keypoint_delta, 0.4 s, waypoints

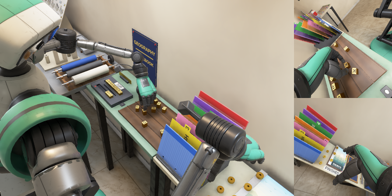R 198 493 337, 0 100 0, 82 0 58, 96, tips 15 -12 123, 21 106 124, 4 106 125, -13 107 122, -28 104 102. L -17 730 819, -1 100 -1, -39 0 92, 12, tips 15 -28 125, 15 -66 126, 6 -43 74, -10 -40 66, -22 -39 60. Base. Camera 1585, 0 64 77, 100 0 0

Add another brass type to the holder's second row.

R499500500 L501502497501500507503500497t500500500i500500500m500500500r500500500l501500500 B500500500
